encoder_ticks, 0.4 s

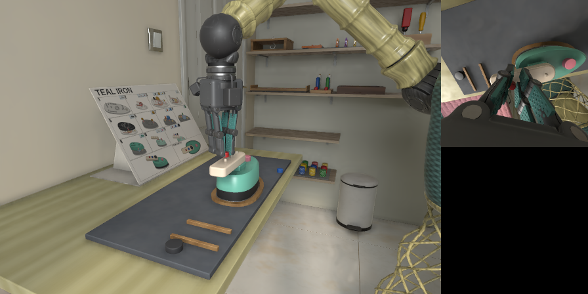R joints 135 13 40 95 -42 -60 109, 759 -18 151, 0 0 -100, -88 -48 0, 13. Torso joints 512. Camera 830 582 306, -11 -96 -25, -99 12 0
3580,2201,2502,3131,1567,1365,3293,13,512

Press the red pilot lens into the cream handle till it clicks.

3575,2199,2498,3133,1565,1374,3294,7,512
